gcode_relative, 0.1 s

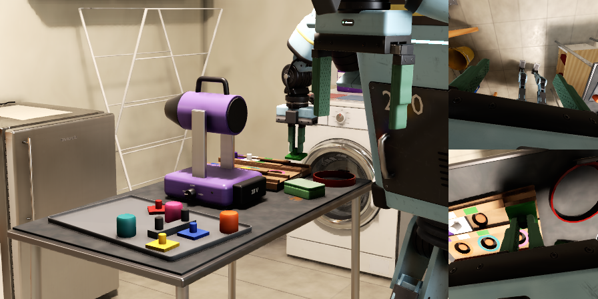R -207 -661 86, -1 -1 -100, -38 93 -1, 15. L 526 215 359, 0 0 -100, 0 -100 0, 110. Base. Camera 1165 781 483, -60 -78 -20, -79 61 0

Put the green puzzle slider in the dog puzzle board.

T1 G91 G1 X0.0 Y0.1 Z-4.7 A0.0 B0.0 C0.0 S8.6
